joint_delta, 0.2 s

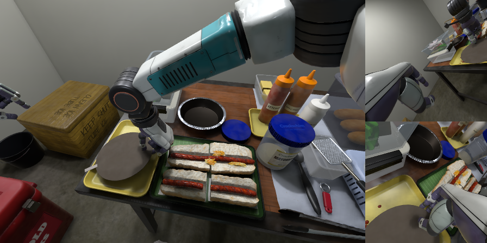R joints 113 -9 -118 93 104 -70 166, 408 160 820, -15 42 -90, 28 -85 -45, 13, tips 13 27 121, 26 56 121, 5 53 123, -8 29 64, -18 30 57. L joints 122 111 -113 93 -49 58 116, 398 538 922, 29 -20 -93, -77 52 -36, 10, tips 15 -27 122, 15 -68 123, 6 -36 87, -9 -31 78, -19 -32 70. Torso joints 316. Camera 146 16 1224, 69 13 -71, 18 -98 0

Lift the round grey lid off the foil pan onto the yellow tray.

R487533552514472444505515t502496500i498511502m500514499r499500506l500501507 L500500501500500500500501t499500500i500501500m500500499r500500500l500500500
